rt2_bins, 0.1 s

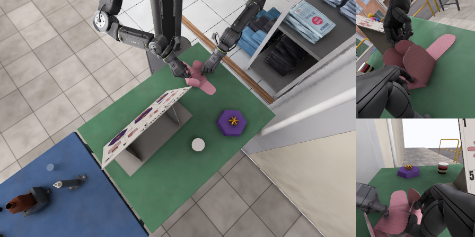R 554 -44 866, 1 65 -76, 100 -1 0, 5, tips 14 27 90, 15 52 91, 5 37 61, -9 34 54, -18 33 49. L 536 75 813, -1 3 -100, -51 86 3, 46, tips 13 0 101, 12 -81 101, 5 -36 62, -8 -34 56, -18 -33 50. Base. Camera 1005 -240 1652, -27 10 -96, 26 96 2

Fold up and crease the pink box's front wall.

0 128 126 127 124 125 135 231 128 127 127 128 129 128 128 128 128 128 128 129 128 128 128 128 128 128 128 128 128 114 128 128 128 128 129 129 128 128 128 128 128 128 128 128 128 128 128 128
